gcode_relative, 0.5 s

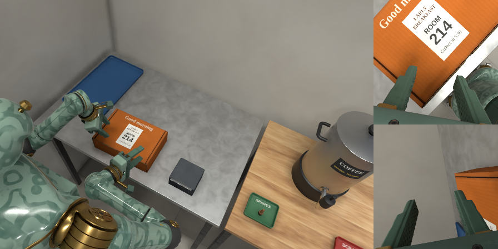R 410 -131 192, 95 -19 -24, -24 -2 -97, 50. L 446 57 176, 26 -24 -93, -84 -54 -10, 50. Base. Camera -8 -442 1144, 55 19 -81, 46 -88 11

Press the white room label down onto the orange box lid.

T2 G91 G1 X-7.8 Y19.5 Z12.6 A0.1 B0.2 C0.0 S49.9
